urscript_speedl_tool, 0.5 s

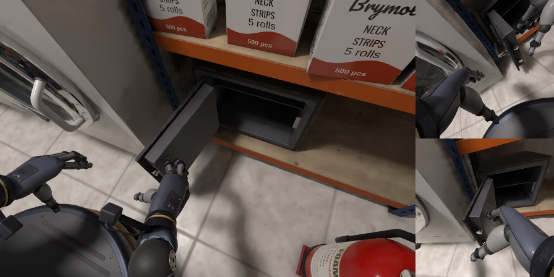R -187 526 167, -58 67 47, 63 0 78, 96, tips 15 -10 124, 20 100 126, 4 104 126, -13 105 122, -28 103 103. L -385 508 151, 0 100 0, -41 0 -91, 96, tips 15 12 123, 21 -106 124, 4 -106 125, -13 -107 122, -28 -104 102. Camera 855, -10 89 45, 99 11 0

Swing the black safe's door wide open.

speedl(in_tool([0.001, 0.001, -0.001, 0.01, 0.01, -0.01]), a=5) # right
rq_move(0) # right
set_thumb([0.000, -0.004, -0.002]) # right
set_index([0.001, 0.009, -0.003]) # right
set_middle([0.000, 0.003, 0.000]) # right
set_ring([0.000, 0.004, 0.000]) # right
set_little([0.000, 0.002, -0.002]) # right
speedl(in_tool([0.000, 0.000, 0.000, 0.00, 0.00, 0.00]), a=5) # left
rq_move(0) # left
set_thumb([0.000, 0.000, 0.000]) # left
set_index([0.000, 0.000, 0.000]) # left
set_middle([0.000, 0.000, 0.000]) # left
set_ring([0.000, 0.000, 0.000]) # left
set_little([0.000, 0.000, 0.000]) # left
